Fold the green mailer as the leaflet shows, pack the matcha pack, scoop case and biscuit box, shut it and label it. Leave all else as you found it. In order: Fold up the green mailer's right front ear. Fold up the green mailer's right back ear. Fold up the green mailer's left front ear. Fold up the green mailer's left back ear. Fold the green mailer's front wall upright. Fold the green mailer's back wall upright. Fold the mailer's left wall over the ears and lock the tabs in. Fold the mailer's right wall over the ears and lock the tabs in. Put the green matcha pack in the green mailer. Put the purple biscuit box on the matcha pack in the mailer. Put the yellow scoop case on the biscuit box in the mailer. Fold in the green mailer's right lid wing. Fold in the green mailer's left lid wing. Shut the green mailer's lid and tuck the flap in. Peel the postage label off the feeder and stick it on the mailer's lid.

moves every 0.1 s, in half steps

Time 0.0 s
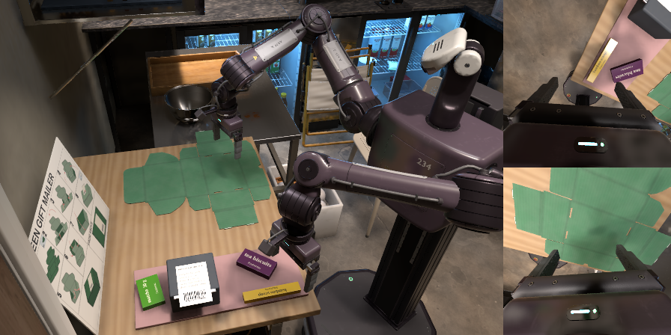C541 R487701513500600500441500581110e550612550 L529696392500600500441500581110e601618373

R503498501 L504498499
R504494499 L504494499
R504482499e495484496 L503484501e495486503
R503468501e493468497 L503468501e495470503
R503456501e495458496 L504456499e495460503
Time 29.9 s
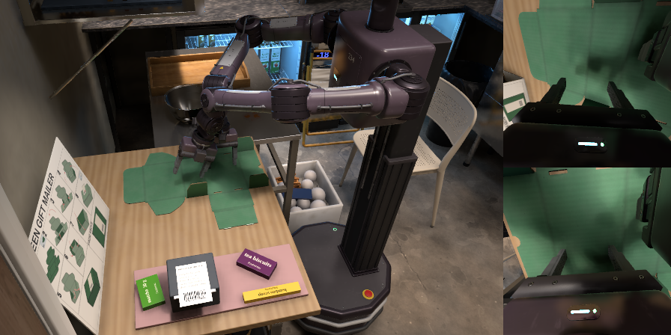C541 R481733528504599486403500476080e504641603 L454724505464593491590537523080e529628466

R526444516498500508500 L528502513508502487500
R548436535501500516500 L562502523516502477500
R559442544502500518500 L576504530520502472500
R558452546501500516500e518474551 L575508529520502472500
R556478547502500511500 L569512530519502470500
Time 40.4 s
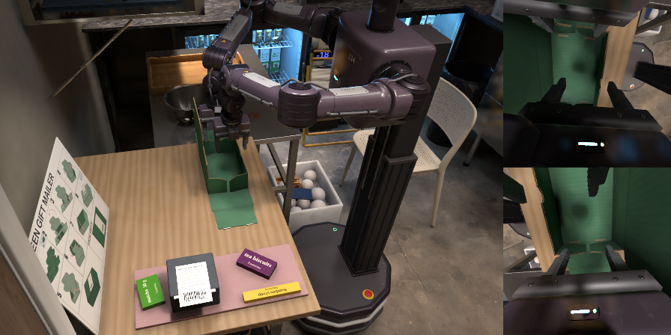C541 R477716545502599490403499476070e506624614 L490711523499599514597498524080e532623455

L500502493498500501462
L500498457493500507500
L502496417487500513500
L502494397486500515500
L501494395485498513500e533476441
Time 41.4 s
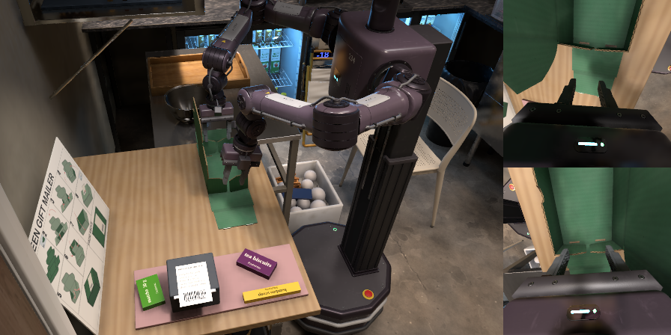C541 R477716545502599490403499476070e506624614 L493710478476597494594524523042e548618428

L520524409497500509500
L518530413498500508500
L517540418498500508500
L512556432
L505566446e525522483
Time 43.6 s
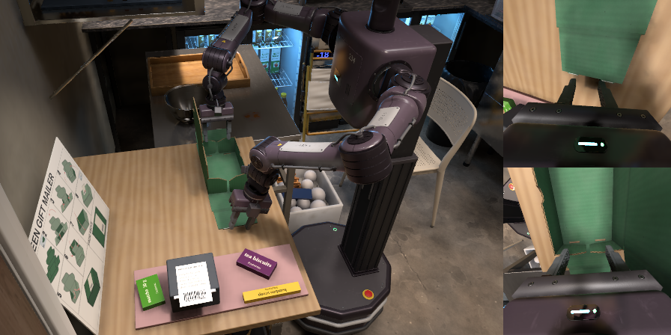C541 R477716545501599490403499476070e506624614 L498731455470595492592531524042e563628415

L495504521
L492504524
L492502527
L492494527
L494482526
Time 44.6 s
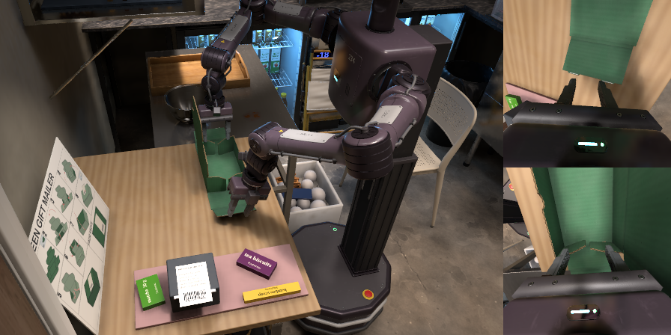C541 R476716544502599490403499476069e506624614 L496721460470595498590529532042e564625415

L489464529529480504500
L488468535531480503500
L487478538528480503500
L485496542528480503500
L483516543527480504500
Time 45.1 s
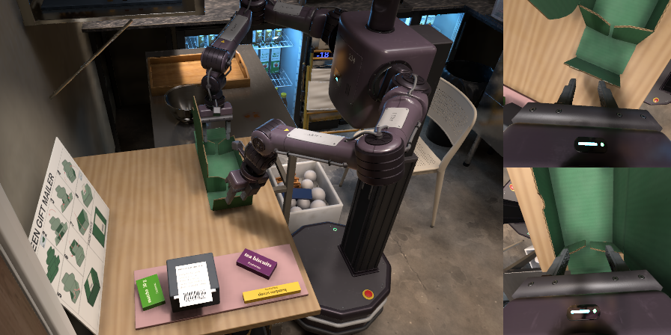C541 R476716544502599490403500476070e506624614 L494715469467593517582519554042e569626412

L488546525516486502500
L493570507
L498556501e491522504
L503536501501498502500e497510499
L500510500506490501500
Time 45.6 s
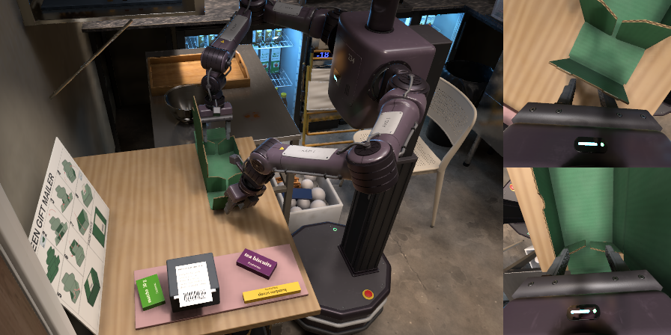C541 R476716544502599490403500476069e506624614 L493728471466592520579516559042e567632412

L500492500512482499500
L498480504513480498500
L497478507513480498500
L498478511513478498500
L499480513515478497500
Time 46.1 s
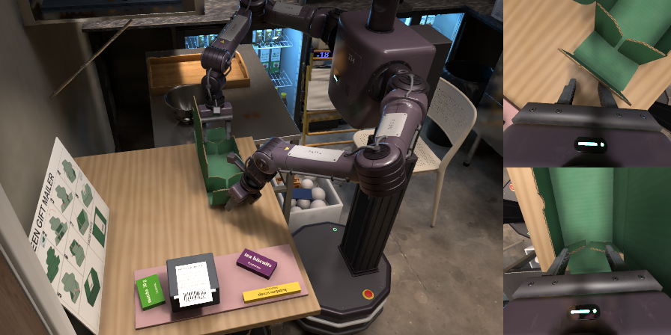C541 R476716544502599490403500476069e506624614 L493723472463590525566506575042e571632411

L495480518515478497500
L494480519513478498500
L491482523513478498500
L492484524513478498500
L492486524513478498500
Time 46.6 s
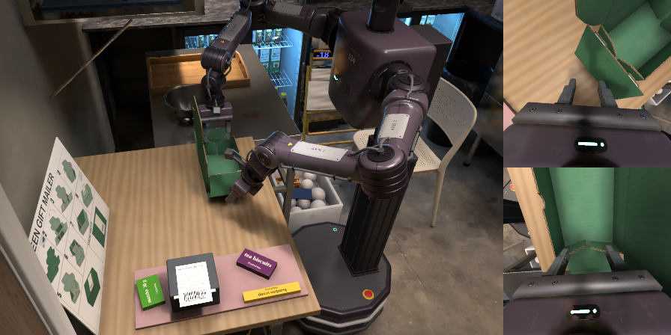C541 R476716544502599490403500476070e506624614 L492718477460587528549494587042e573633410

L491488523513478498500
L491490523513478498500e494500502
L492490524516478499500e495500503
L492490524516478499500
L494492523513478498500
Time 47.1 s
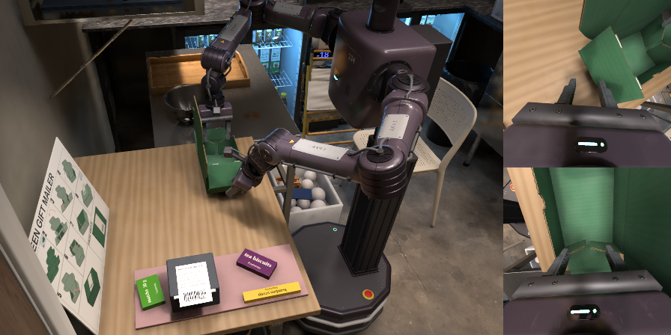C541 R476716544502599490403500476069e506624614 L491715482456584532530480593042e572634410

L495494525513478498500
L494498526513478498500
L492500527512478497500
L493500529512478497500
L492502527513478498500
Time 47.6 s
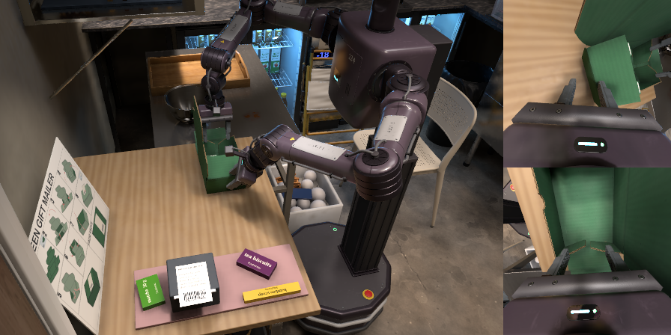C541 R476716544502599490403500476069e506624614 L490714489451581533510468594042e571636411

L492506527513478498500
L493508529513478498500
L494508526511478498500
L497506517506486498500
hold
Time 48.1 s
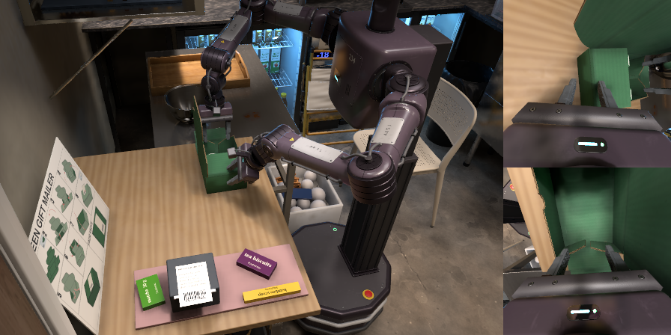C541 R476716544502599490403500476069e506624614 L489714494446578532494458591041e569639413

hold
L486508522492500498500
L475512531484496498500e437498538
L476524528481492496500e429496546
L485530513475490495500e437500545
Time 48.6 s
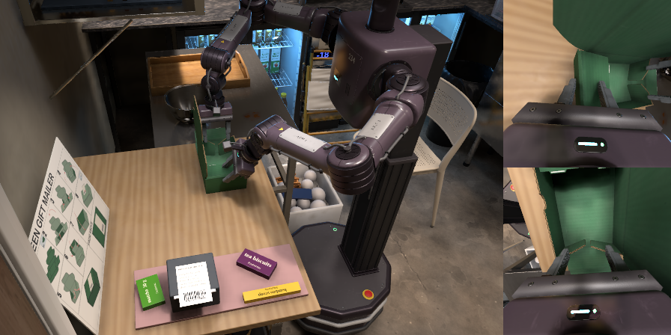C541 R476716544503599490403500476069e506624613 L485717499447582522490469594042e559639419

L491536501472490495500
L493536497473490496500
L496544491472488495500
R504524507502500499500 L496556483471488493500
L494564473470490491500
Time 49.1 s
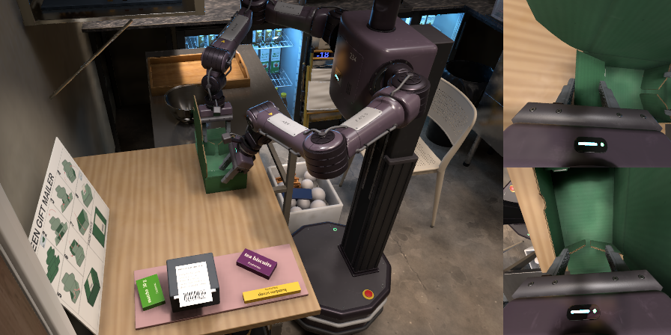C541 R476716544502599489403499476069e506624613 L483720500445584500480487597046e546640431

L495570465471490489500
L496564462475492488500
hold
hold
L502498496
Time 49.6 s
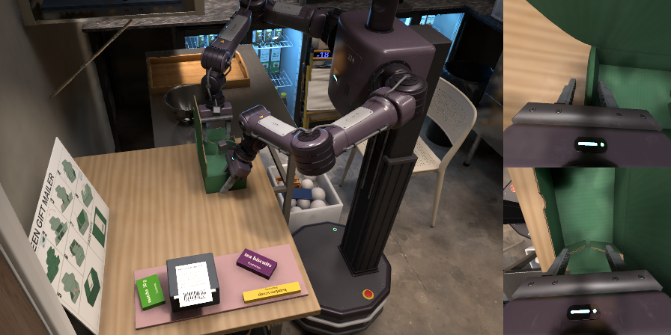C541 R476716544503599489403500476069e506624614 L482728496450586488476499597042e541643438

R502500499500500500500
L502500496498500501500
R502502499
hold
hold
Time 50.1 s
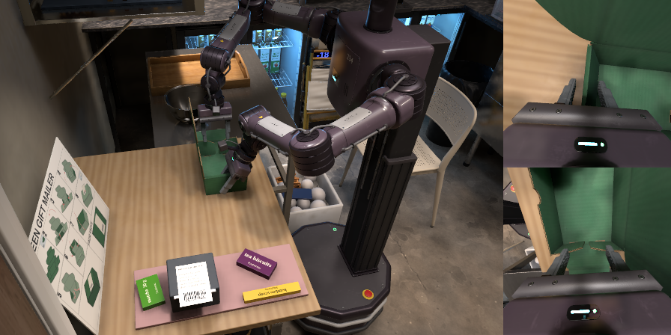C541 R476716544502599489403500476070e506624614 L482728496450585487476500597042e541643438

R504498499
hold
hold
hold
R502500499500500500508 L504498495499500498460
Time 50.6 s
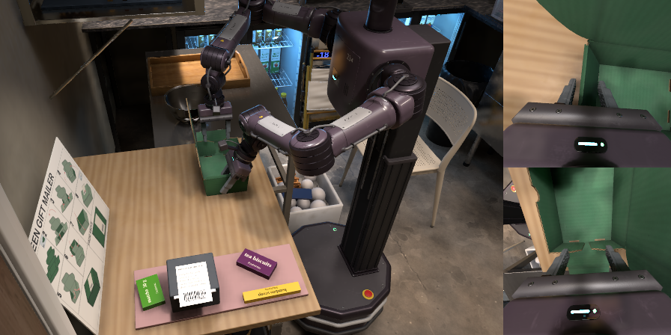C541 R476716544503599489403500476070e506624614 L482728496450586487476500597042e541643438

L507496493497500499460
L505498494498500501460
hold
L503500498500500500460
L503498498
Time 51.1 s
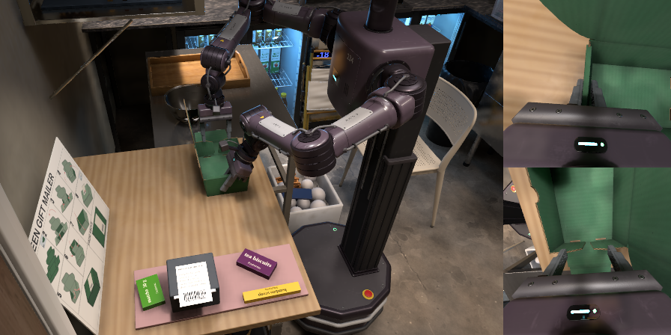C541 R476715544503599489403500476078e506624614 L483728494450585487476500597010e542643437

hold
hold
hold
L500500500
hold
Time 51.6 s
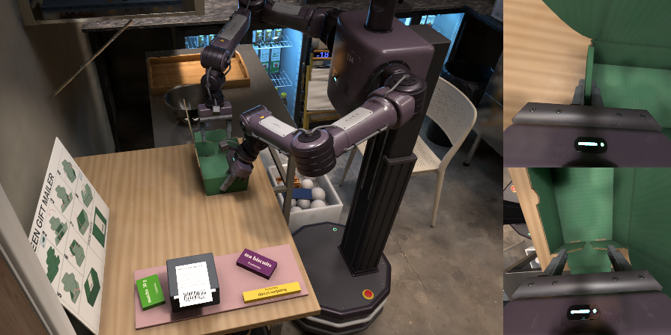C541 R476715544503599489403500476078e506624614 L483728494450585487476501597008e542643437

hold
L503500501
hold
L503502501499500498507
L502510503
L503520505
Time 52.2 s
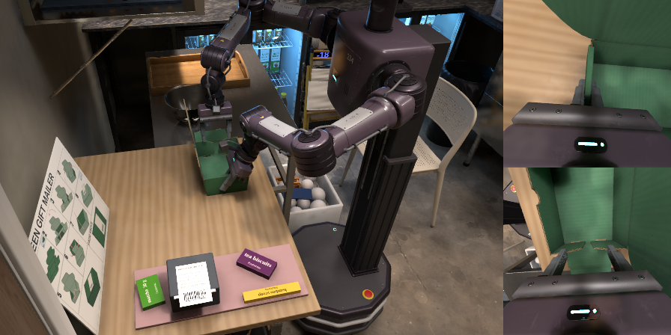C541 R476715544503599489403500476078e506624614 L483728494450585487476501597008e542643437

L505528504
L508536504499498498507
L507534503
L509536503
L507538503
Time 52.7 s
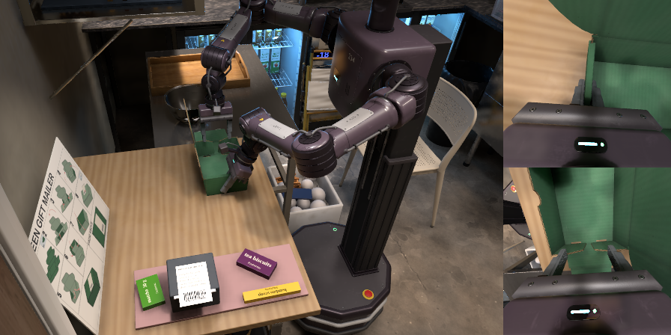C541 R476715544502599489403500476078e506624614 L483730495451586487476500597009e542645437

L508540504499500503500
L507538503
hold
L505530504
L504526502
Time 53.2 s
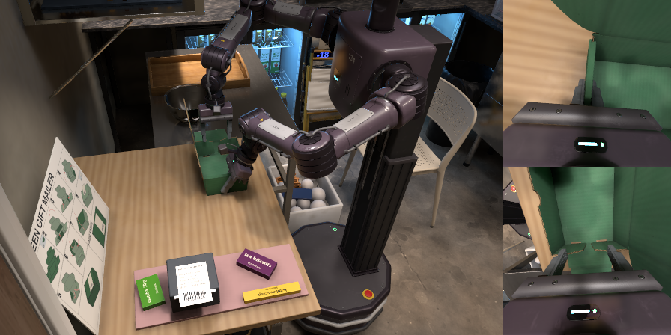C541 R476715544502599489403500476078e506624614 L483731495452587488475500597009e542645437

L504524502
hold
hold
L499502503
L497484502e497490502
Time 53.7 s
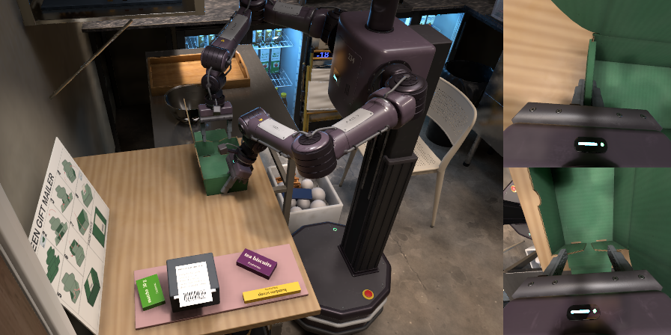C541 R476715544503599489403500476078e506624614 L483731495453587488475500597009e542645437

L497480502e496484501
Le498492501
hold
hold
L501496502
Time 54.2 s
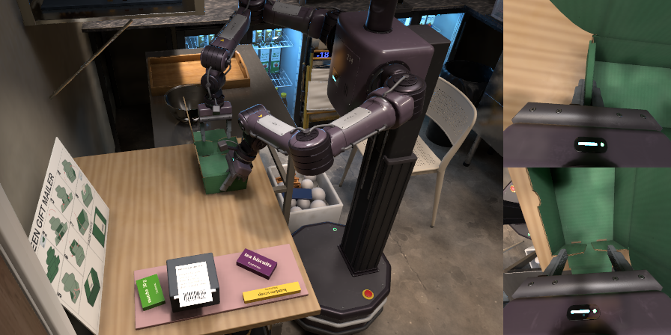C541 R476715544502599489403500476078e506624614 L483728495451586486475502597009e541643438

R503498501500500500500
hold
hold
hold
R502500499500500500505 L503498501501502502510
L503498501501502502506
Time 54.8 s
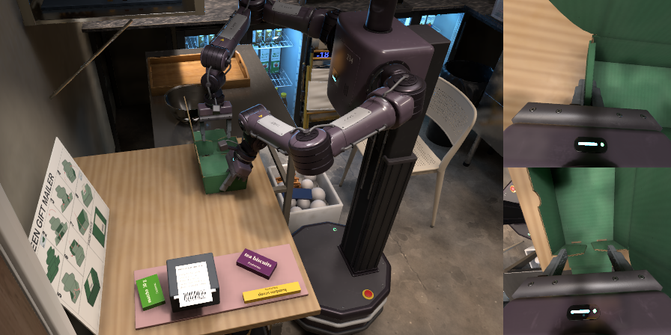C541 R476715544502599489403499477078e506623614 L483728495451586486476502597009e541643438

L503498501503500501500
hold
hold
hold
hold
hold
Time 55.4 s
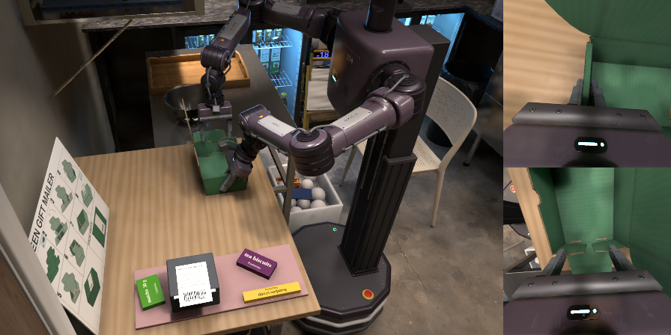C541 R475715544502599489403499476083e506623614 L483728495451586487476501597015e541643437

hold
hold
R506500501502500499500 L506498498
L508498497
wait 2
R503498501
hold
L503498501500500500492
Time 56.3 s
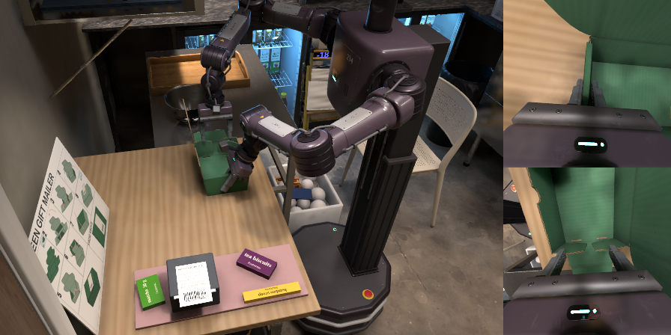C541 R476715544503599490403500476083e506623614 L483728495451586487476501597015e542643437

L501498502500500500492
L500498500500500500492
L502498499
L503498498500500500494
L503496498501500502495
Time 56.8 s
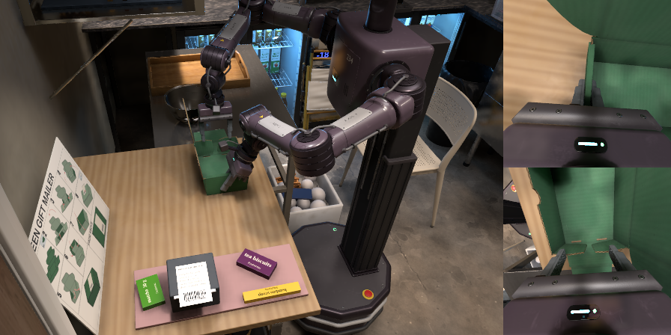C541 R476715544503599490403500476083e506623614 L483728495451586487476501597009e542643437

L503496498501500502495
L503496501500500500495
hold
L501500502
hold
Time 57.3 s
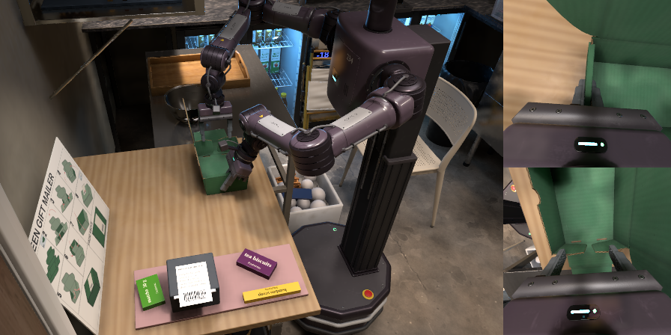C541 R476715544503599490403500477083e506623614 L483728495451586486476501597008e541643437

hold
L504498499501500502500
hold
hold
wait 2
R506518501 L501506502503502501507
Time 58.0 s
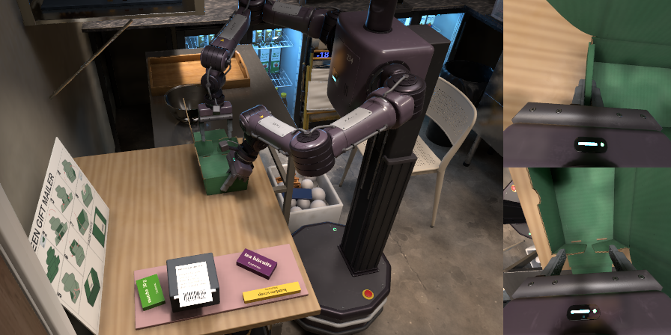C541 R476715544503599490403500476083e506623614 L483728494451586486475501597008e542643437

R508532504 L499514503504502502500
R507534507 L501518504
R507534507 L502526506
L503532505502502499507
L506536505
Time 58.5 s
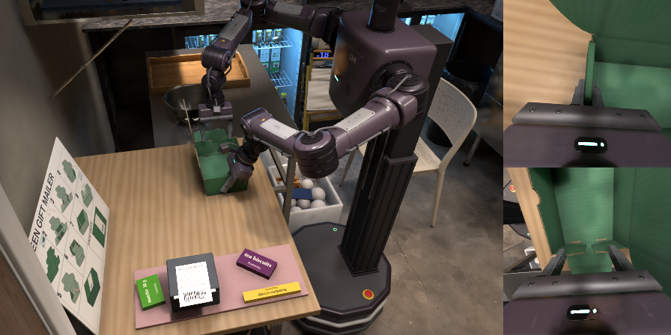C541 R476715544502599489403499476082e506624614 L483730494450586487476500597009e542645437

L506536505
L506538505
hold
hold
L503530505
